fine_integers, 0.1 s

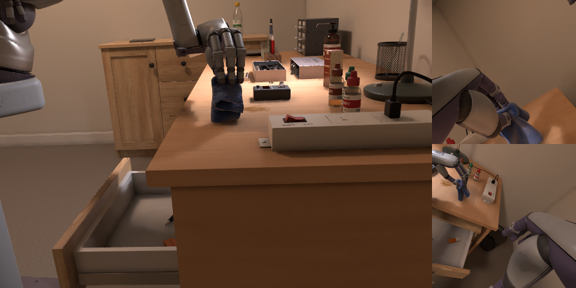R 477 137 960, 0 0 -100, 80 60 0, 106, tips 16 -12 136, 28 115 137, 6 116 138, -18 116 134. L 542 505 824, 64 -29 -71, -65 28 -71, 2, tips 18 -49 134, 24 -68 139, 5 -67 139, -12 -59 134. Camera 1140 126 942, -81 48 -32, 52 85 -5
47711,13730,95980,-13979,-28131,-5,10560,1640,-1215,13572,2838,11469,13733,550,11575,13786,-1762,11578,13387,54209,50471,82386,-14107,21561,-8973,192,1810,-4886,13374,2390,-6796,13919,550,-6661,13923,-1245,-5874,13416

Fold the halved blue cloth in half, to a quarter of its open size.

47713,13721,95979,-13981,-28131,0,10560,1638,-1213,13573,2837,11468,13733,550,11575,13786,-1762,11577,13388,51278,51814,81388,-14243,21739,-8744,0,2008,-7169,12280,2182,-4450,12966,550,-5305,13271,-1256,-5841,13407
